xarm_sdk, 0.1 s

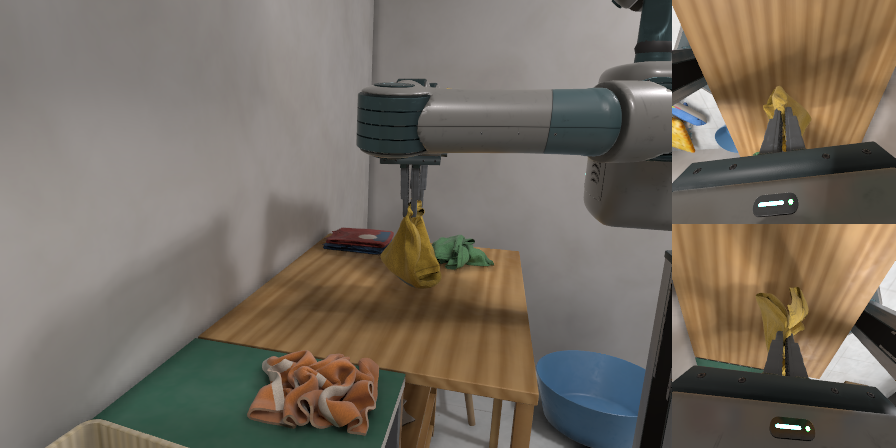R 499 -104 1005, -1 21 -98, -100 -7 -1, 6. L 499 8 1007, 0 -21 -98, 100 7 -2, 7. Base. Camera 334 1135 1254, 28 -93 -24, -96 -29 1
right.set_servo_cartesian([499.0, -104.2, 1005.1, -179.5, 12.4, -85.7])
right.set_gripper_position(37)
left.set_servo_cartesian([499.4, 7.9, 1007.0, -179.0, 12.2, 94.3])
left.set_gripper_position(45)
base.move(0.0, 0.0, 0.0)

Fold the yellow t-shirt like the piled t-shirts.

right.set_servo_cartesian([507.6, -104.8, 977.2, -179.0, 12.6, -85.7])
right.set_gripper_position(19)
left.set_servo_cartesian([506.8, 8.0, 977.1, -179.0, 12.5, 94.3])
left.set_gripper_position(51)
base.move(0.0, 0.1, 0.0)
